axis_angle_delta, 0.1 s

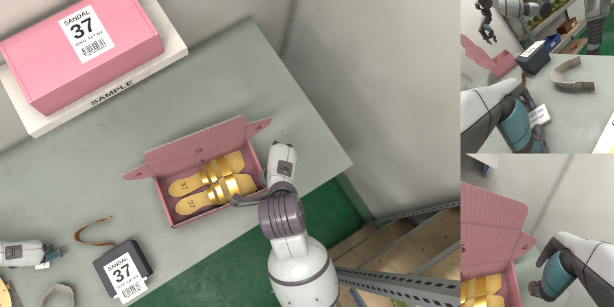R 539 -581 192, 18 -2 -98, 67 -73 14, 20, tips 21 30 153, 22 86 154, 8 54 93. L 651 103 0, 0 1 -100, 33 94 1, 23, tips 24 -29 133, 25 -88 135, 9 -56 81. Base. Camera 392 -375 1245, 21 -12 -97, -49 -87 0

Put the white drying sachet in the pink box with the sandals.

right position: 0.0 0.0 0.0; gripper: 2.0; thumb: 0.0 0.0 0.0; index: 0.0 0.0 0.0; middle: 0.0 0.0 0.0
left position: 0.0 0.0 0.5; rotation: 0.66 -0.68 -0.32 0.1; gripper: 1.9; thumb: 0.0 -0.2 -0.1; index: 0.0 0.3 -0.1; middle: 0.0 0.0 0.0
base: 0.0 0.0 0.0
